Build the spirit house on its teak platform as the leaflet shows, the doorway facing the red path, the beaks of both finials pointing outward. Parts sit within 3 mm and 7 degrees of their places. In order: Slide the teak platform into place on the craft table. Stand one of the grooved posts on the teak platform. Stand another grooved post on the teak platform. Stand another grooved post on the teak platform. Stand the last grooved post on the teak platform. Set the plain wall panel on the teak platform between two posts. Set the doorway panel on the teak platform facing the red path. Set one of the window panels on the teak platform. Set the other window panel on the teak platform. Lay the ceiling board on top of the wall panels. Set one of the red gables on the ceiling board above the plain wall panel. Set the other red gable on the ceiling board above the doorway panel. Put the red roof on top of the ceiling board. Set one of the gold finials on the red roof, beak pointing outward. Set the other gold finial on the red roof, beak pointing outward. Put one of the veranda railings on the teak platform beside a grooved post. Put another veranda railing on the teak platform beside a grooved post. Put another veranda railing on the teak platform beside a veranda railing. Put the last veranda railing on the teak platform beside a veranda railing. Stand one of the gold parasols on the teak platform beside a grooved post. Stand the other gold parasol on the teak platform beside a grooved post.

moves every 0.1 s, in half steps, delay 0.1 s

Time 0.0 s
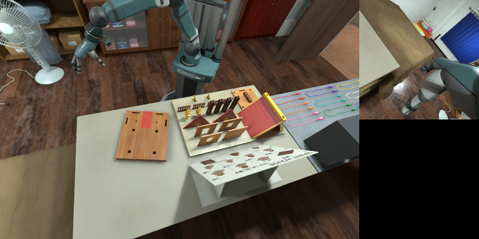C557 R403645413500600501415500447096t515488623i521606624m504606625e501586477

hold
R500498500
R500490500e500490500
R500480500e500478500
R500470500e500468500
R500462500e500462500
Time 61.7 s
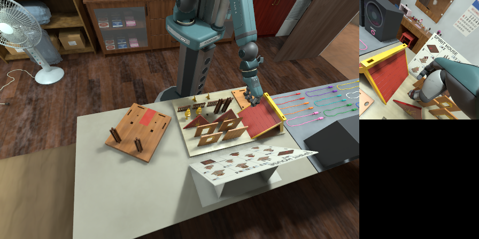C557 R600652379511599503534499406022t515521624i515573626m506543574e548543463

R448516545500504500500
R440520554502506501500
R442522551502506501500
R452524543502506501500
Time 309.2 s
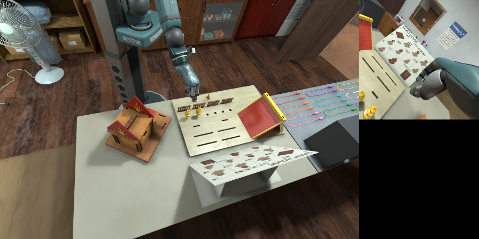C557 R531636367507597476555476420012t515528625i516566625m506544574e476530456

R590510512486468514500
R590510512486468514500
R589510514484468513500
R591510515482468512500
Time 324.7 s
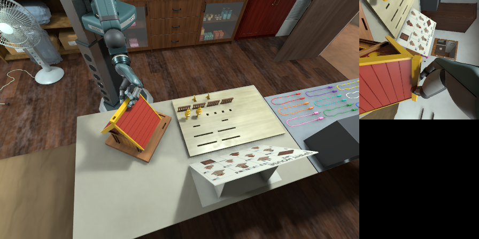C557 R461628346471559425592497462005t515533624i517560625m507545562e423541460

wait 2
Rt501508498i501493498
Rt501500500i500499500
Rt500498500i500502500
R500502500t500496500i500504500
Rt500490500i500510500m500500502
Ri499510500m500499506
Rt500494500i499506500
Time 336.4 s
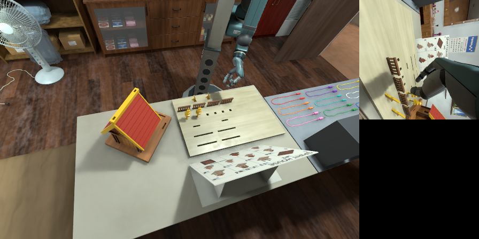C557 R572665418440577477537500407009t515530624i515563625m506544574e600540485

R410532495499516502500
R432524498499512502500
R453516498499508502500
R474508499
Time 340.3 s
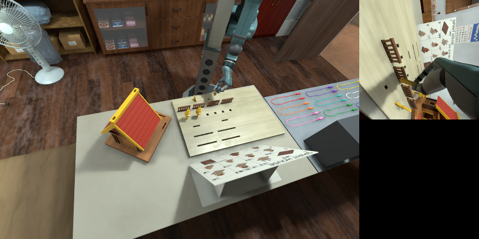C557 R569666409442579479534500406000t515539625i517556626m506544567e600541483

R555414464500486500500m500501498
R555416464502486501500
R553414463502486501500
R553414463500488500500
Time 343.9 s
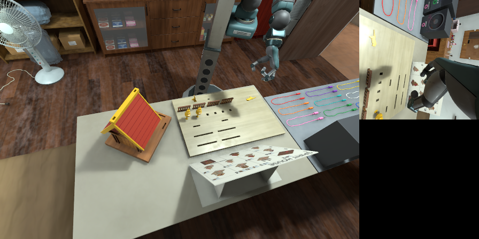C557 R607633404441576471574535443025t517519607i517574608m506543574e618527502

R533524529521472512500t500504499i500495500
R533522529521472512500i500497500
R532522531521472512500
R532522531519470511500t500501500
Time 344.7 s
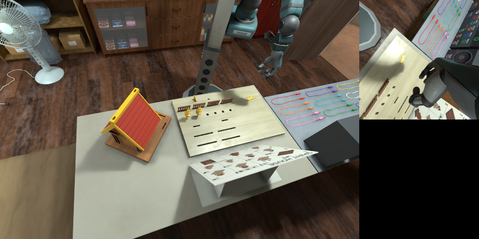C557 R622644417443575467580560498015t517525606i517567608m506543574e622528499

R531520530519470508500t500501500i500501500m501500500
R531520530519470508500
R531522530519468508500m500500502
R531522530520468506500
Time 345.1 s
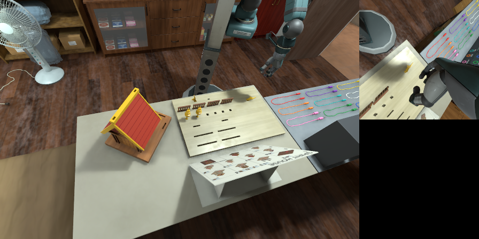C557 R628649424447577464574563525015t517526606i517568608m506543574e625530496

R529520529520470506500
R529520529518470505500
R527522528518468505500
R528520526518468505500
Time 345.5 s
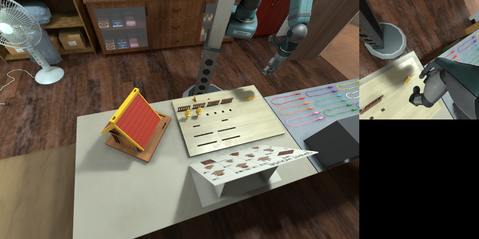C557 R634653429452580463564560548015t517526606i517568608m506543574e629532494

R528520526519468503500
R527520528519468503500
R526520529519468503500
R527520528519470503500
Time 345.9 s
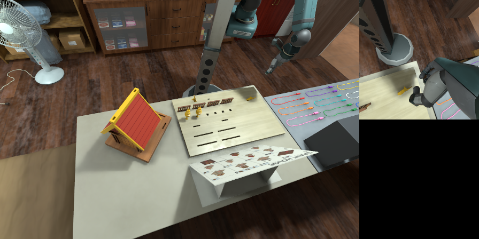C557 R640657436459584464548553570015t517526606i517568608m506543574e633534490

R526520527519470503500
R526520527519468501500
R526520527519468501500
R524520525521470502500
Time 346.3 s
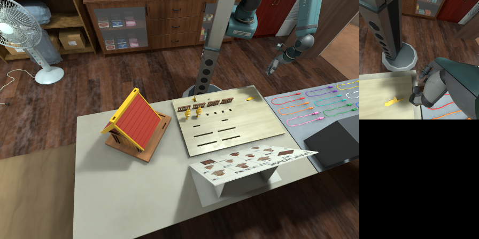C557 R647662442466588468528542586015t517526606i517568608m506543574e639538487

R525520524521470502500
R527520525520468499500
R526520527522468500500
R527520525522470500500
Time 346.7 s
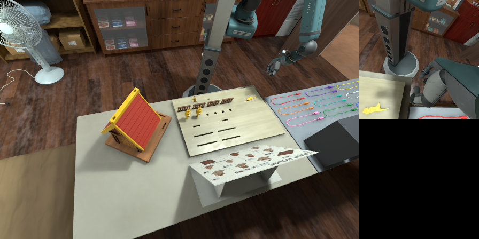C557 R654667449474593476503525597015t517526606i517568608m506543574e645543484

R525520524522470500500
R525520524522470500500
R527522525523470498500
R525520524521472497500
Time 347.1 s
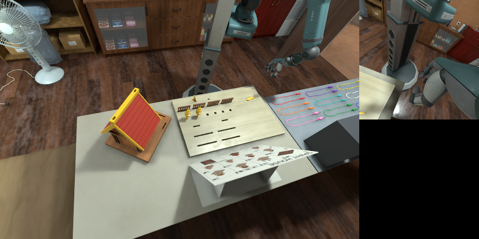C557 R659671454478596486484511598015t517526606i517568608m506543574e652549482

R523518523520474499500
R519514518517480499500
R509508508
R502502501
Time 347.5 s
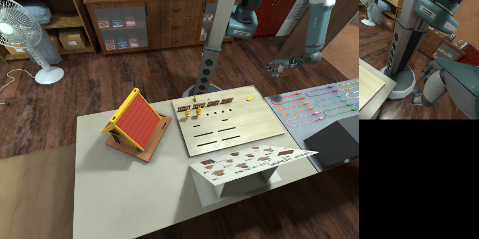C557 R664674458480598494470500595015t517526606i517568608m506543574e657554480

R497500501500500500500
hold
R500500500 B499500502
B497500510
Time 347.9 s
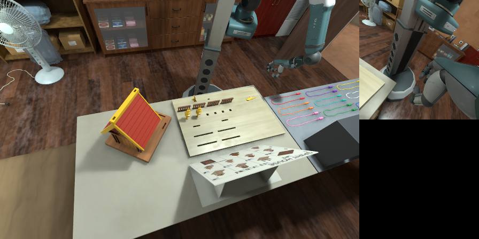C557 R664675458480598494469500595015t517526606i517568608m506543574e657554480

B494500523
B491500537
B488499549
R502500501 B485499559
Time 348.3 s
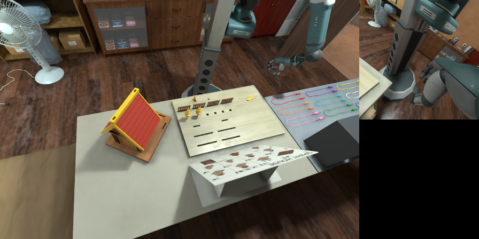C557 R668674465481598492460500592015t517526606i517568608m506543574e659554487

R502500501500498500500 B483499565
B481499570
B481499573
B481499574
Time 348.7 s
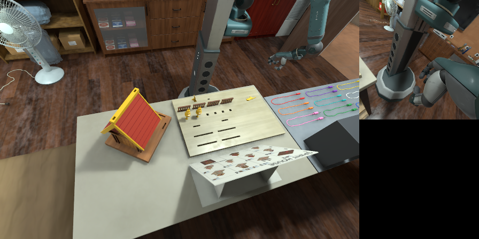C557 R676674483483598488439500579015t517526606i517568608m506543574e661554500

B482499571
R500500500 B483499566
B485499558
B487499547
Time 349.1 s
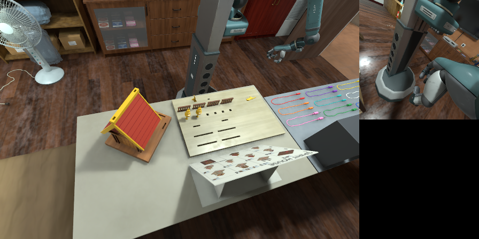C557 R678674499486598485425500566015t517526606i517568608m506543574e661554513

B490499536
R499500497 B494500523
B497500510
R499500497500500500500 B494500500
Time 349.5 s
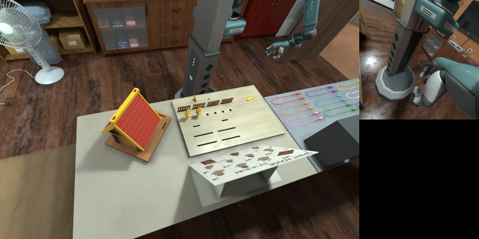C557 R678674503487598484421500561015t517526606i517568608m506543574e660554518

B484500495
B471500492
B458500489
B449500487
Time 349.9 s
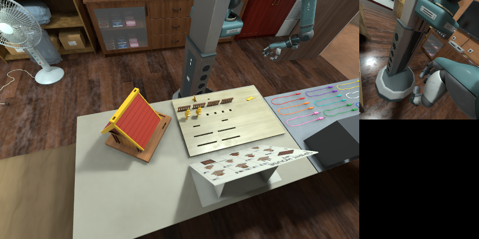C557 R667675497487598484422500563015t517526606i517568608m506543574e649554512

B443501485
B439501484
B437501486
B439501487
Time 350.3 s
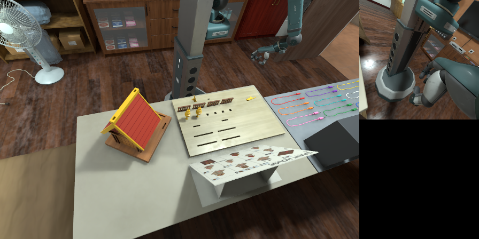C557 R637674481486598485425500567015t517526606i517568608m506543574e623554498

B444501487
B451500489
B460500491
B471500492
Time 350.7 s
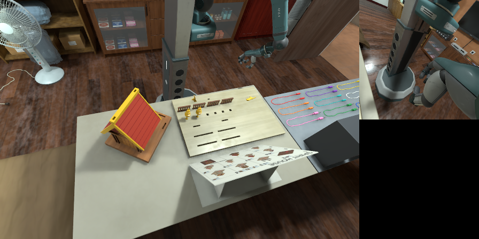C557 R618674472486598485427500569015t517526606i517568608m506543574e601554488

B484500495
B495500496
B501500486
B501500470
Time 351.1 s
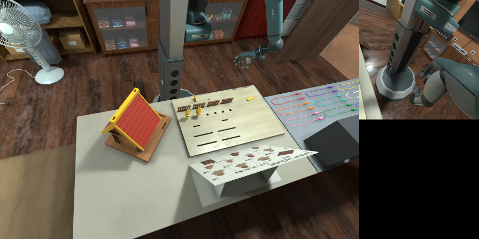C557 R613674467485598486430500571015t517526606i517568608m506543574e597554485

B500500454
R498500496 B500500442
R499500497500502500500 B500500436
B500500435
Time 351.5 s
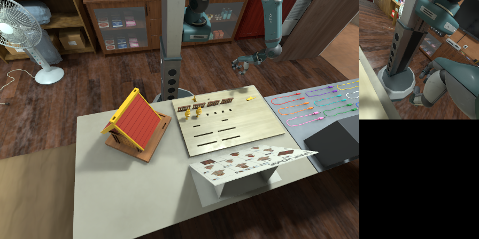C557 R604674454483598488442500582015t517526606i517568608m506543574e591554473

B500500440
B500500450
B500500464
R501500503 B500500480
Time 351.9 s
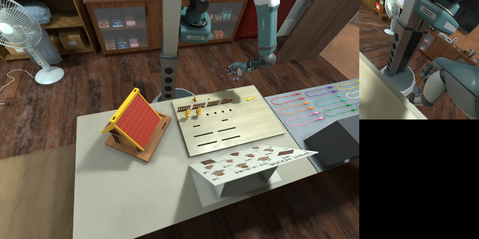C557 R593675441481598491456500590015t517526606i517568608m506543574e583554463

hold
hold
hold
R502500501
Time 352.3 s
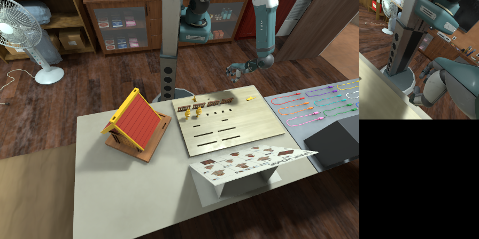C557 R593674441481598491457500590015t517526606i517568608m506543574e583554462

hold
R500500500500500500500
R500500500
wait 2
R517504492500498500500
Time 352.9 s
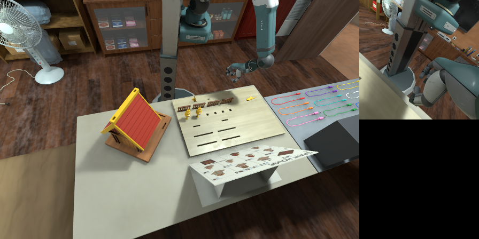C557 R593675441481598491456500590015t517526606i517568608m506543574e583554462

R537510481500496500500
R556516470500494500500
R567522465500494500500
R574524461500494500500
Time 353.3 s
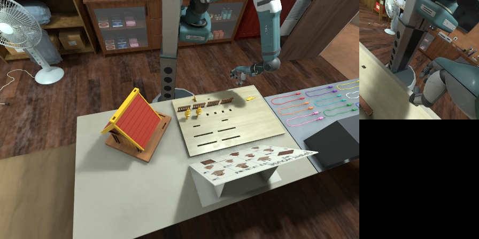C557 R606678434481598491452499588015t517526606i517568608m506543574e589562461

R578524458498494499500
R580524459498494499500
R577522460498494499500
R570520463
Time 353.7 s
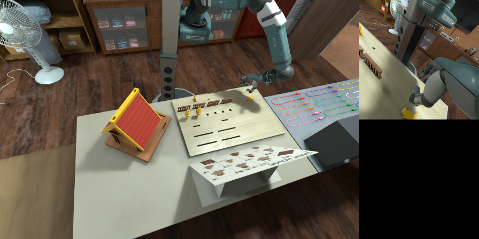C557 R621683426481598489449499586015t517526606i517568608m506543574e597580458

R563518467498496499500
R547516476
R532510485
R517504492
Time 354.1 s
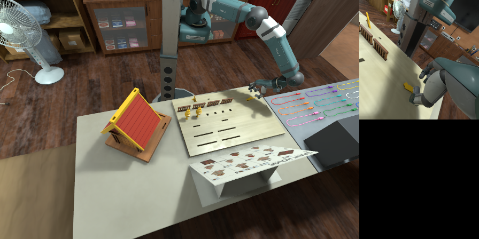C557 R632686421481598488447500585015t517526606i517568608m506543574e601596458

R508502496500500500500
hold
hold
hold
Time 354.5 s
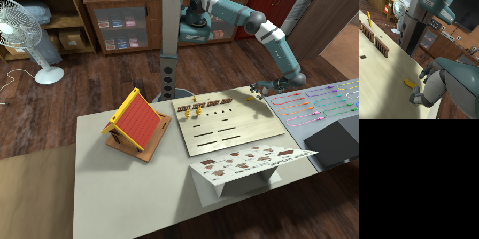C557 R633686420481598489447500585015t517526606i517568608m506543574e601598458

R489514502
R481528504499500497500
R484532502
R496532499
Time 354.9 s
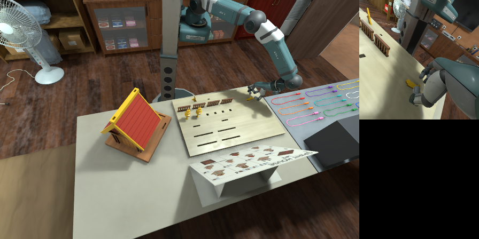C557 R630691421482598488448501585015t517526606i517568608m506543574e600597457

R500532500
R500526500
R500514500500500500500
R500506500
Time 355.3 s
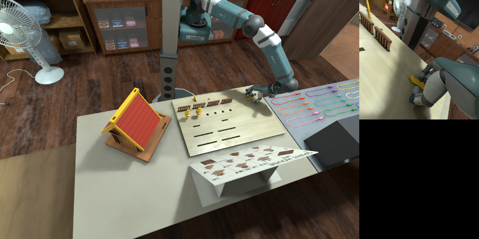C557 R630697421482598489448500585015t517526606i517568608m506543574e600603457

R500502500
hold
hold
Rt501505500i501495500
hold
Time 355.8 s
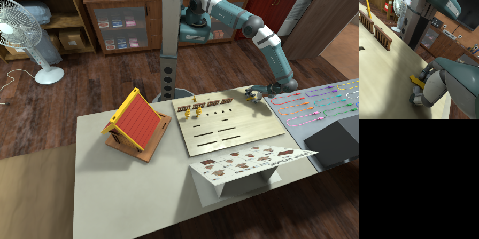C557 R630697421482598489448500585014t517527606i517567608m506543574e600603457

Ri500495500
Rt500502500i500495500
Ri500495500
Rt500501500i501495500
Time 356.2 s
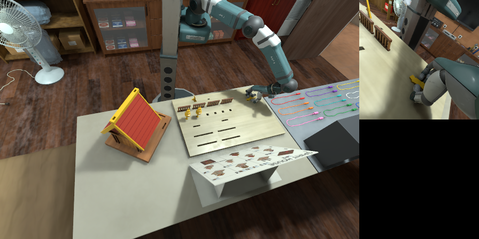C557 R630697421482598489448500585006t518531606i518560608m506543574e600603457

Rt500503500i501495500
Rt500504500i501495500
Rt500500499i500499499
Rt500502499i500498498m500500498
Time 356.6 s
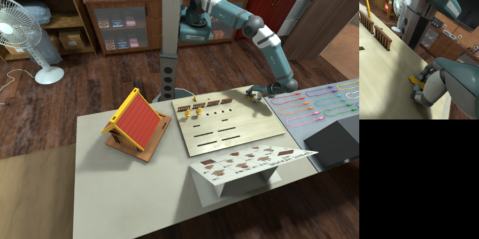C557 R630697421482598489448500585003t518532607i519558609m506543574e600603457

R500498500t500502498i500497497m500500497
R500482500497502498500t501504499m500500497
R500468500493504496500i501496499m500500497
R497472501485508490500m500500497
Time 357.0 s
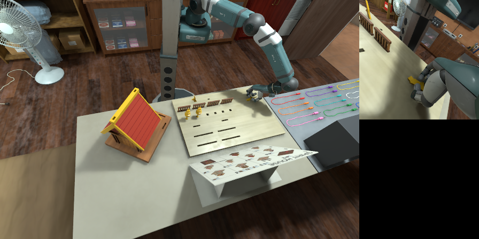C557 R630693420484598486449504586003t518533607i518557607m506543571e600597457

R496484502474512485500m500500497
R494488501472516481500t500504498m500500497
R496490499472516481500
R496492499473516480500i500496498m500500497
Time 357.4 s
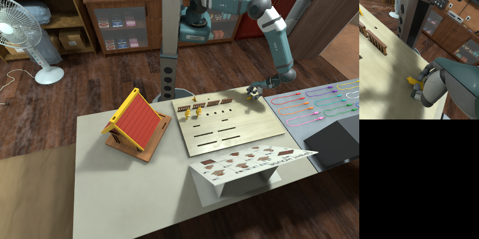C557 R630690420495594465462530587002t518533607i519557608m506543567e597578460

R496494499473516480500
R496494499474518478500
R497494501476518479500m500501499
R497494501477518477500
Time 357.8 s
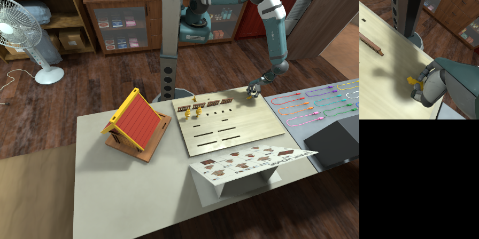C557 R630689419503585448480552583003t518533607i518557608m506544565e594565463

R498494499475518476500
R497494498478518476500
R498496499478516476500
R498496499479516474500
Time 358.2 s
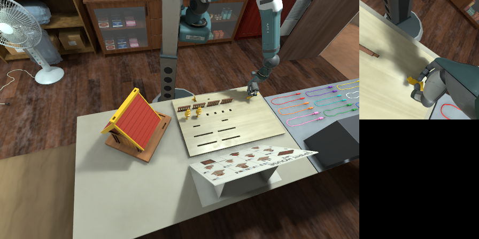C557 R629687419510575435500566575003t518533607i518557608m506544565e590557466

R497496501480518472500
R497496501480518472500
R500496500481516471500
R500496500483516472500
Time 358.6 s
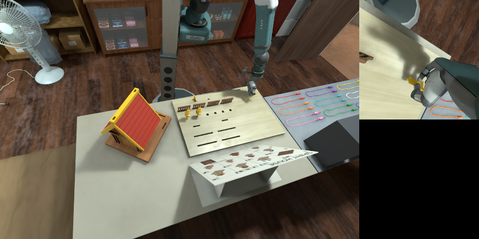C557 R629686418515560421527574561003t518533607i518557608m506544565e588553468

R500496500484516470500
R498496499484516470500
R498496499485516468500
R501496498485514468500
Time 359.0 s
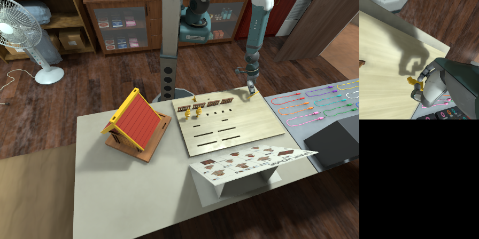C557 R629685417516548414548572550003t518533607i518557608m506544565e588553468

R501496498485514468500
R498496499486514467500
R498496499486512467500
R499496497486512467500
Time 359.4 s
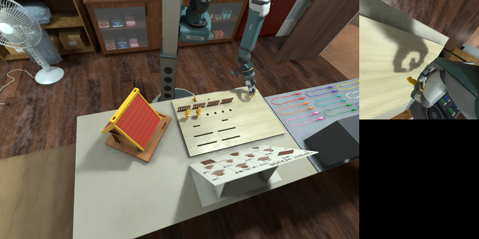C557 R629683417517535408569562536003t518533607i518557608m506544565e590558466

R499496497487510465500
R499496497487510465500
R499496497489508466500
R500498500493504478500
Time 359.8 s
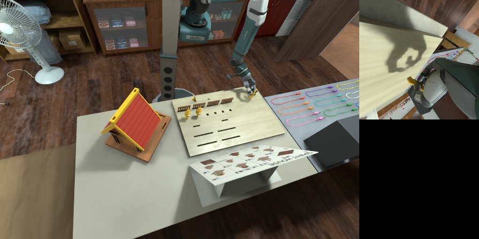C557 R628682416517521404587543524003t518533607i518557608m506544565e593566462

hold
hold
hold
R487500506507502504500
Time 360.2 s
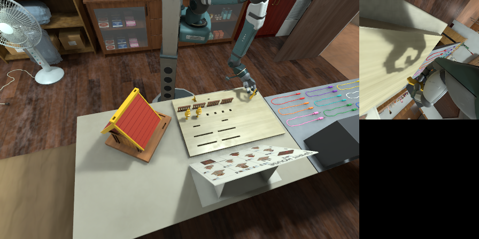C557 R628682416517521404587542524003t518533607i518557608m506544565e594567462

R471500512514506507500
R461498515520508506500
R460498517522510507500
R465500513519508508500
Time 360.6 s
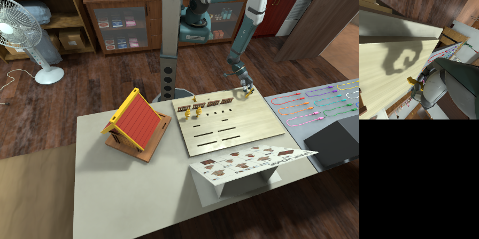C557 R621682420510533406587543525003t518533607i518557608m506544565e590560463

R474500509513506506500
R485500504508504503500t499503498
R494500501
hold
